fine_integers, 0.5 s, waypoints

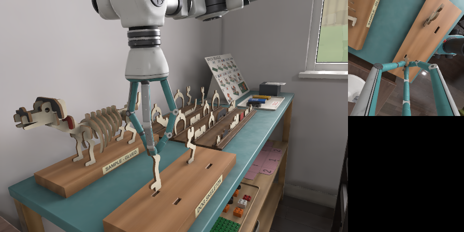R 543 16 138, 0 0 -100, -87 49 0, 3, tips 0 -7 200, 5 6 199, -7 6 199. Base. Camera 471 459 342, 6 -95 -29, -100 -4 -5
54341,1604,13825,15874,-27094,19,341,0,-731,20020,533,588,19869,-714,560,19926,0,0,0

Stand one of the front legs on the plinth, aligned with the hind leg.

54363,2047,13309,15992,-27143,66,892,0,1368,19191,-7,-953,19354,28,-961,19355,3,-34,3
